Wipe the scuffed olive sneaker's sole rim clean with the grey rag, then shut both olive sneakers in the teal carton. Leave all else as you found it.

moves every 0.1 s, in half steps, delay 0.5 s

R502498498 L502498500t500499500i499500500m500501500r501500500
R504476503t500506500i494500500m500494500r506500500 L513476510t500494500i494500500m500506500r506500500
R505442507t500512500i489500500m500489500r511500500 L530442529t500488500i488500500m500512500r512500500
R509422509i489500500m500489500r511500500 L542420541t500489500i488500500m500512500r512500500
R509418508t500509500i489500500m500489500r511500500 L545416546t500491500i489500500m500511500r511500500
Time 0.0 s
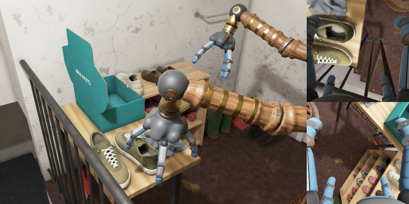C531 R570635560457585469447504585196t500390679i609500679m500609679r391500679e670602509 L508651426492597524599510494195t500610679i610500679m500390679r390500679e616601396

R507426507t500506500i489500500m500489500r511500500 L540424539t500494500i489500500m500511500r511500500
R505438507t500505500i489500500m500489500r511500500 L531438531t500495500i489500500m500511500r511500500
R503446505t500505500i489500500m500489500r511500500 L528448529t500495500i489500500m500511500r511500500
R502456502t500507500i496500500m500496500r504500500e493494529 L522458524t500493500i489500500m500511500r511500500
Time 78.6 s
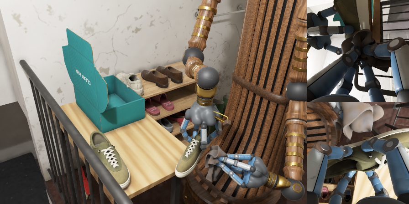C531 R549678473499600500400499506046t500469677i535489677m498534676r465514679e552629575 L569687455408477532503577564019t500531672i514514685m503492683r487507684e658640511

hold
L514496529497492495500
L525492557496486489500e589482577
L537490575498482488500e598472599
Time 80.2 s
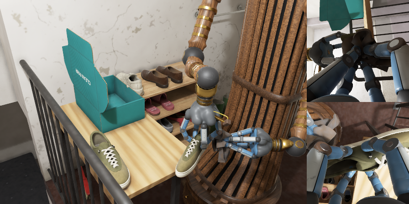C531 R549678473499600500400499506045t500469678i535489677m497534676r465514679e551629575 L580684481401496510503579562019t500531673i514514684m502492683r487507685e691624546

hold
hold
hold
hold
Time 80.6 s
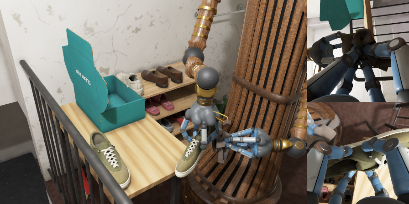C531 R549678473499600500400499506045t500469678i535489677m497534676r465514679e551629575 L580684481401496510503579562019t500531673i514514684m502492683r487507685e691624546

L511498492498486500500e510492512
L521498481500474500500e521482522
L526500478500470500500e521480524
L524500479500472500500e515482523
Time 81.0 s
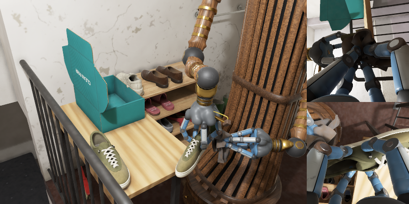C531 R549678473499600500400499506045t500469678i535489677m497534676r465514679e551629575 L580685481401496510503579562019t500531673i514514684m502492683r487507685e691624546

L514498488500482500500e508490515
hold
L500498500
hold
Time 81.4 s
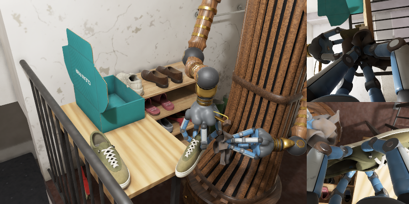C531 R549678473499600500400499506045t500469678i535489677m497534676r465514679e551629575 L583685477400496499496579562019t500531673i513514684m502492683r487507685e695622549

hold
hold
hold
hold
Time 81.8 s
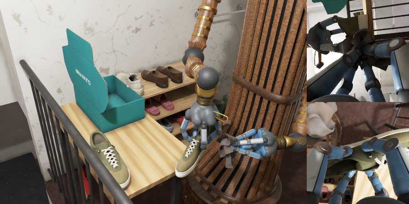C531 R549678473499600500400499506045t500469678i535489677m497534676r465514679e551629575 L585685475401496489490579561019t500531673i513514684m502492683r487507685e696620551

hold
hold
hold
hold
